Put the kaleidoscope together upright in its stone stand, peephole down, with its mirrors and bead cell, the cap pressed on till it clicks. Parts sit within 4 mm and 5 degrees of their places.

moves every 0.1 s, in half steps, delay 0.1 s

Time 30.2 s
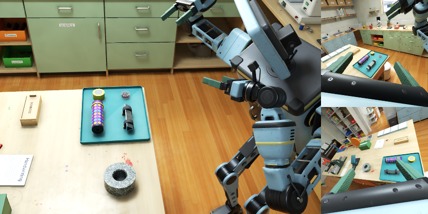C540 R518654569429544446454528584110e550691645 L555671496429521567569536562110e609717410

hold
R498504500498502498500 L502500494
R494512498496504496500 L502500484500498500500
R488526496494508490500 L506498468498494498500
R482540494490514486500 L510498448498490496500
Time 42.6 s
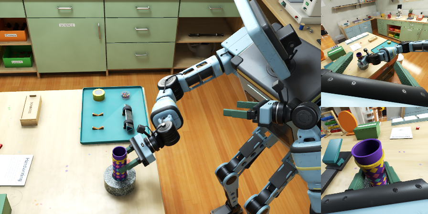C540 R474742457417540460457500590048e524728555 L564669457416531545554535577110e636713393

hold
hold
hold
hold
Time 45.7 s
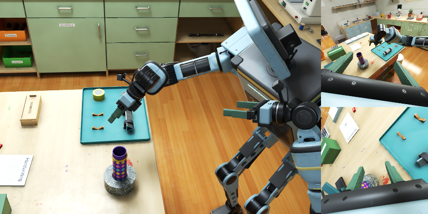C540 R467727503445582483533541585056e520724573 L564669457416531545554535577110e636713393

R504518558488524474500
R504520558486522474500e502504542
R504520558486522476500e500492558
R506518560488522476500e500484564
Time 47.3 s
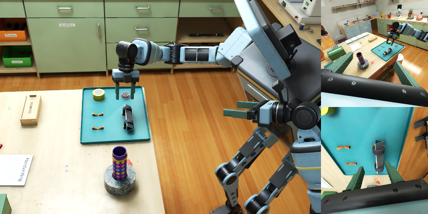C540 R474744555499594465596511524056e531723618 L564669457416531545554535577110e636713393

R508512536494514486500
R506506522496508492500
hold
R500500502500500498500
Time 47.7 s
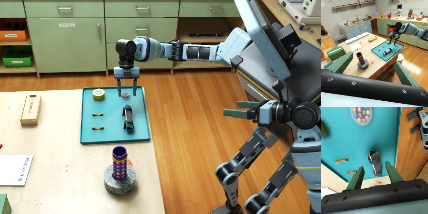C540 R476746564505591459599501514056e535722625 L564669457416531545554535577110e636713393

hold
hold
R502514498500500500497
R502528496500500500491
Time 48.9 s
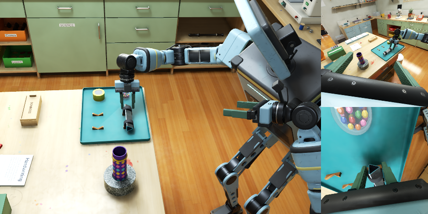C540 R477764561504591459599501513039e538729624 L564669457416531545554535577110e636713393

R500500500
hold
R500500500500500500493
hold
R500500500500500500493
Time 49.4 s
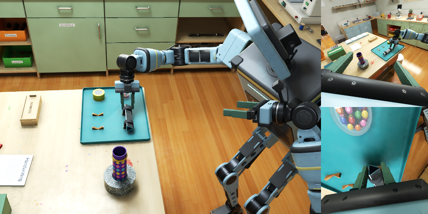C540 R477764561504591459599501513032e538729624 L564669457416531545554535577110e636713393

hold
R500500500500500500493
hold
R500498500
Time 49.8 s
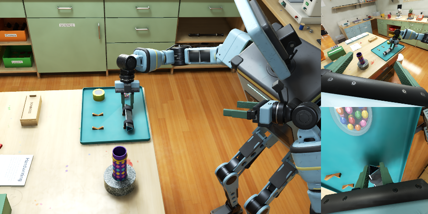C540 R477764561504591459599501513027e538729624 L564669457416531545554535577110e636713393

R500490500
R500476498
R500456496
R498440492502496502500
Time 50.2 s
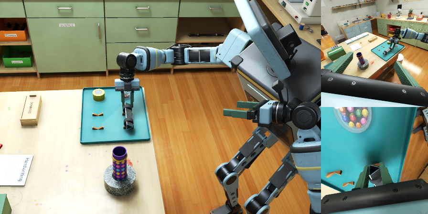C540 R477761561504591459599501513027e538728624 L564669457416531545554535577110e636713393

R496436482504492508500
R496440470508488514500
R494446458512482520500
R492450448514478522500
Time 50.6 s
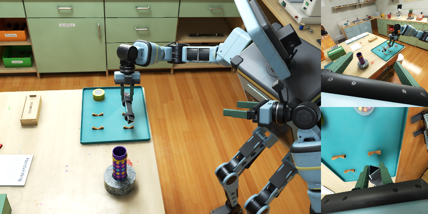C540 R476747556500593464598508520027e534725621 L564669457416531545554535577110e636713393

R492452446514478524500
R492454446514478526500
R494454446514478526500e470470462
R494454444516478524500e470462464
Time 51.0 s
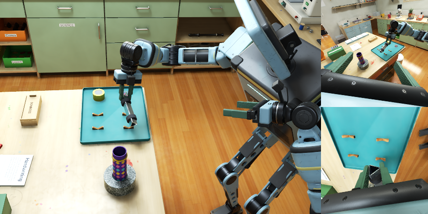C540 R475737545487596473590522538027e527722612 L564669457416531545554535577110e636713393

R494454448516478524500e472458466
R494456446514476524500e476464464
R494456448514478526500
R498458448514478526500e480470458
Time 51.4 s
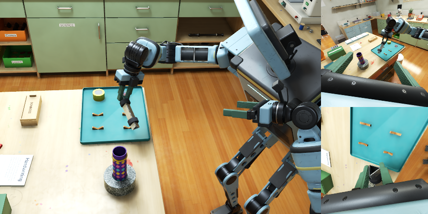C540 R473727533473595481576532556027e521713603 L564669457416531545554535577110e636713393

R498458446514478524500e482464462
R496458446514478524500e484466460
R496458446516476524500
R498460446516476524500
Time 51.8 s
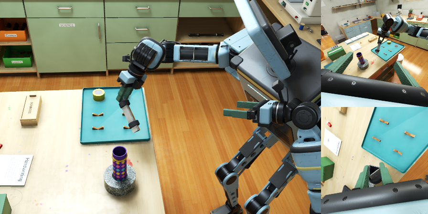C540 R473718521459590486559538571027e517707594 L564669457416531545554535577110e636713393

R498460446514478524500
R500460448514478526500
R502462448514478526500
R502464448514478524500
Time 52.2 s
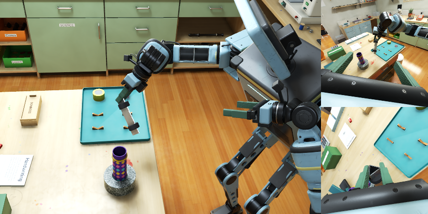C540 R473710510444582488538538584027e515701584 L564669457416531545554535577110e636713393

R502464446516478524500
R502462446516478526500
R502462446514476526500
R504464448514476524500
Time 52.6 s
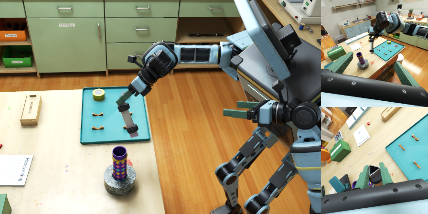C540 R473702498432572487516533593027e514696575 L564669457416531545554535577110e636713393

R504466448514478524500
R506466446514478524500
R508468446516478524500
R508468448516478526500
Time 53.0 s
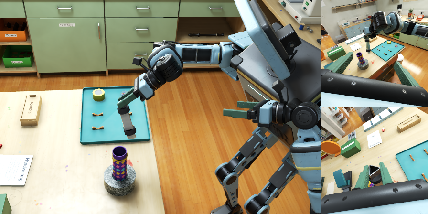C540 R475694486422560482495523597027e515692568 L564669457416531545554535577110e636713393

R508468448514476526500
R508470448514476524500
R508472450514480522500
R508474456512482520500
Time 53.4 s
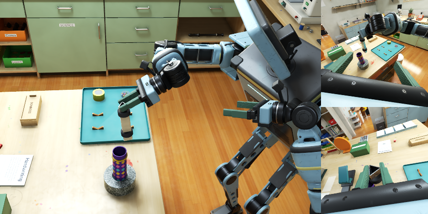C540 R476688475416547474475509596027e516688562 L564669457416531545554535577110e636713393

R508482468508486514500
R504490482506492510500
R500496492
R500498498
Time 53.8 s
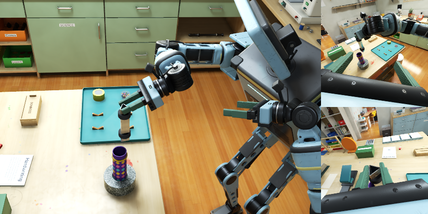C540 R478684469414540470467500594027e517685558 L564669457416531545554535577110e636713393

hold
hold
R496500488
R490502474
R486504458
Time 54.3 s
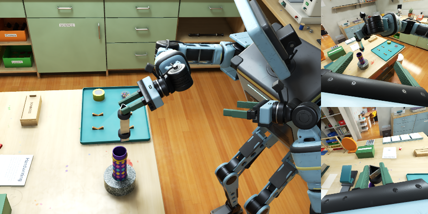C540 R477684468414540470467500594027e517685557 L564669457416531545554535577110e636713393

R484506452
R488514464
R492522480
R496528492500498500500
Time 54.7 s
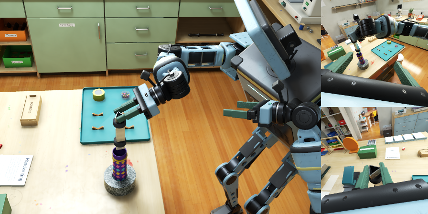C540 R474686459414541470467500594027e519686549 L564669457416531545554535577110e636713393

R500530498
R500532502
R500532502
R500524500
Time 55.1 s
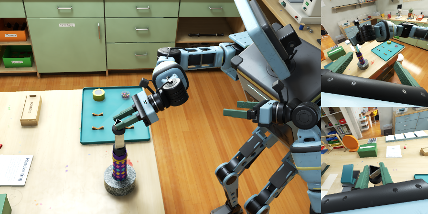C540 R474693458414541469466500594027e519690550 L564669457416531545554535577110e636713393

R500516500
hold
hold
hold
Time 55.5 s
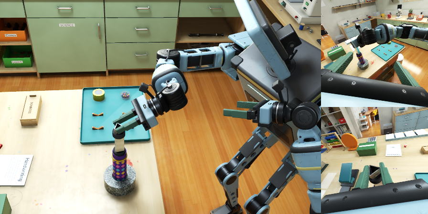C540 R474696458414541469466500594027e519691550 L564669457416531545554535577110e636713393

R500508500
R500520500
R500538500
R500552500e498520506
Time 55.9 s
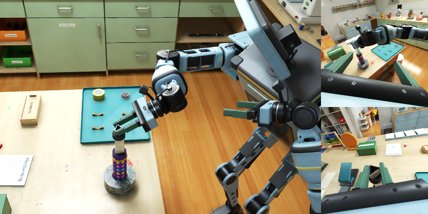C540 R474699458414541469466500594027e519692550 L564669457416531545554535577110e636713393

R500560500
R500560500
R500558502
R500550502
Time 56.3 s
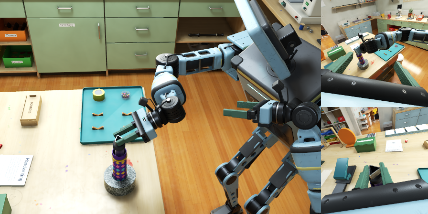C540 R474712458414541469466500594027e518698551 L564669457416531545554535577110e636713393

R500542500
R500534500
R500526500
R500514500
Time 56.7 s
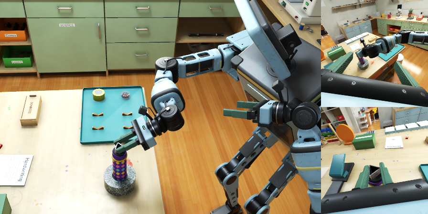C540 R474721458414541469466500594027e519704552 L564669457416531545554535577110e636713393

R500506500
R500502500
hold
hold
R500500500500500500515
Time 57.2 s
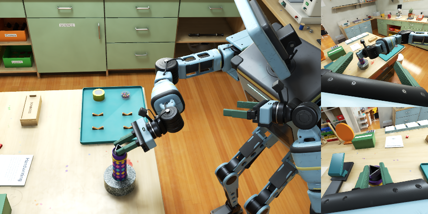C540 R474722458414541469466500594027e519704552 L564669457416531545554535577110e636713393

hold
hold
hold
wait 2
R502488502
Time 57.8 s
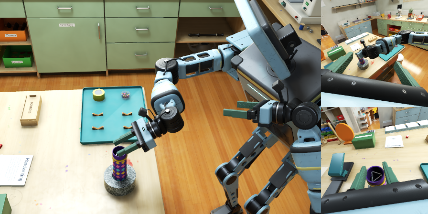C540 R474722458414541469466500594042e519704552 L564669457416531545554535577110e636713393

R506474506
R508464518500502498500
R506464534500502494500
R502478560500506490500
